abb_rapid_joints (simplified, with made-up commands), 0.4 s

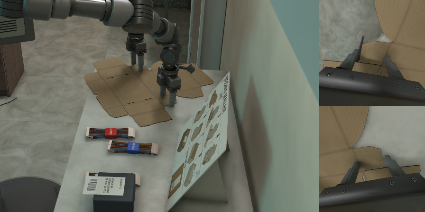R joints 78 8 -127 52 -48 15 -37, 611 -170 16, 0 8 -100, 1 -100 -8, 70. L joints 78 4 -127 51 -47 15 -33, 607 133 15, 0 -9 -100, 2 -100 9, 70. Torso joints 824. Base. Camera -102 -1604 1010, 36 76 -54, 91 -41 3
T_ROB_R: MoveAbsJ [77.9,7.9,-126.7,51.8,-48.0,15.1,-37.4], v10, fine, tool0;
T_ROB_R: g_MoveTo 69.9;
T_ROB_L: MoveAbsJ [77.7,4.2,-127.2,51.3,-47.4,15.0,-32.6], v10, fine, tool0;
T_ROB_L: g_MoveTo 70.0;
Set_torso [824.4];
Set_base [0.0,0.0,0.0];

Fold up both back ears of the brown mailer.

T_ROB_R: MoveAbsJ [77.3,6.0,-127.4,49.7,-48.4,15.8,-37.7], v30, fine, tool0;
T_ROB_R: g_MoveTo 70.0;
T_ROB_L: MoveAbsJ [76.8,2.2,-126.0,48.4,-50.0,14.5,-33.7], v30, fine, tool0;
Set_base [0.1,0.0,0.0];
